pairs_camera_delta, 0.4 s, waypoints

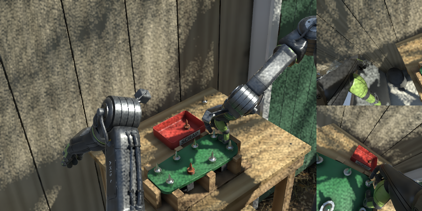R 177 97 1284, 8 81 58, -47 -48 74, 20, tips 13 22 107, 18 71 108, 6 44 66, -10 43 57, -22 41 51. L -140 138 951, 6 81 59, 85 27 -46, 96, tips 15 12 123, 21 -106 124, 4 -106 125, -13 -107 122, -28 -104 102. Base. Camera 918, -6 -81 -59

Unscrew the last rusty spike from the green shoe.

R: position x=-20 y=-18 z=-50 rotation rx=+1.7 ry=+14.6 rz=+10.4 grip=+1 thumb thumb_x=+4 thumb_y=+0 thumb_z=+0 index index_x=-1 index_y=+1 index_z=+0 middle middle_x=+0 middle_y=+0 middle_z=+8 ring ring_x=+0 ring_y=-2 ring_z=+8 little little_x=+1 little_y=-3 little_z=+6 | L: position x=+0 y=+0 z=+0 | base forward=+0 left=+0 turn_left=+0.0
